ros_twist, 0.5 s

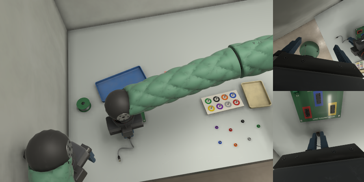R 751 -296 28, 1 0 -100, -72 -70 -1, 13. L 754 -76 184, 0 0 -100, 0 -100 0, 110. Camera 477 -31 883, 33 -43 -84, -86 -50 -9

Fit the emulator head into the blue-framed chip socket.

right_twist: {linear: {x: -0.001, y: 0.000, z: 0.001}, angular: {x: -0.02, y: -0.02, z: 0.00}}
right_gripper: {position: 0.013}
left_twist: {linear: {x: 0.000, y: 0.000, z: 0.000}, angular: {x: 0.00, y: 0.00, z: 0.00}}
left_gripper: {position: 0.110}
